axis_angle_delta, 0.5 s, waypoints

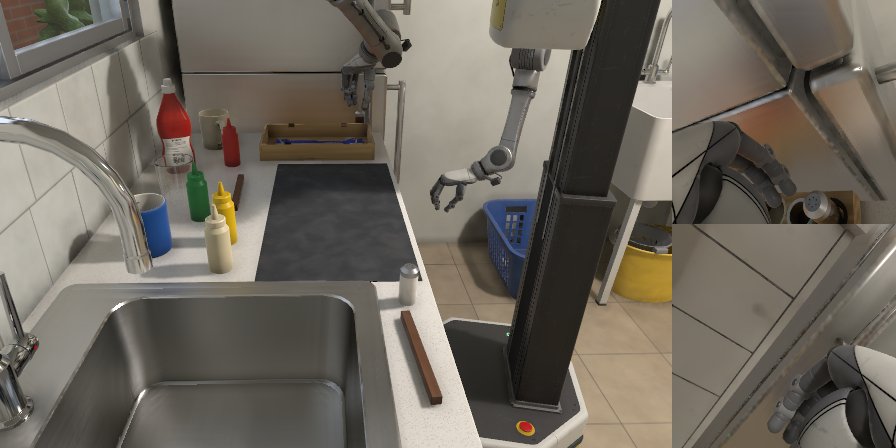R 179 -301 662, 26 0 -96, 96 1 26, 15, tips 16 35 135, 25 66 135, 7 66 135, -11 66 131. L 447 -197 1015, 1 2 -100, -71 70 1, 41, tips 14 -23 134, 26 -79 136, 7 -80 136, -11 -43 71. Base. Camera 252 1232 1400, 16 -87 -47, -98 -18 0

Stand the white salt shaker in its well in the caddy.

right position: 0.0 0.1 0.0; rotation: -0.99 0.10 -0.09 0.1; gripper: 1.5; thumb: 0.0 0.0 0.0; middle: 0.0 0.0 0.0; ring: 0.0 -0.1 0.0
left position: 0.4 12.3 0.7; rotation: -0.06 0.05 -1.00 8.0; gripper: 4.2; thumb: 0.0 0.0 0.0; middle: 0.0 0.0 0.0; ring: 0.0 0.0 -0.1
base: 0.0 0.0 0.0
